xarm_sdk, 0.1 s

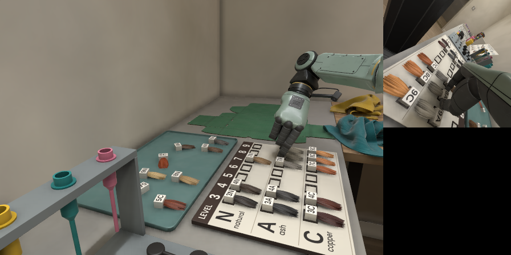R 358 257 834, 9 27 -96, -95 32 0, 11, tips 19 36 148, 21 77 150, 8 54 76, -14 52 68. Base. Camera -369 423 1149, 94 12 -32, 12 -99 -3
arm.set_servo_cartesian([357.9, 256.7, 834.5, 179.9, 16.7, -108.7])
arm.set_gripper_position(79)
arm.move_thumb(19.3, 35.8, 148.1)
arm.move_index(20.5, 77.1, 150.1)
arm.move_middle(8.2, 54.2, 75.9)
arm.move_ring(-13.6, 51.6, 67.7)
base.move(0.0, 0.0, 0.0)

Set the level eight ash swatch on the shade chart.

arm.set_servo_cartesian([357.9, 256.6, 834.4, 180.0, 16.5, -108.7])
arm.set_gripper_position(63)
arm.move_thumb(19.3, 34.8, 148.1)
arm.move_index(20.5, 78.1, 150.1)
arm.move_middle(8.2, 53.5, 76.3)
arm.move_ring(-13.6, 51.2, 67.9)
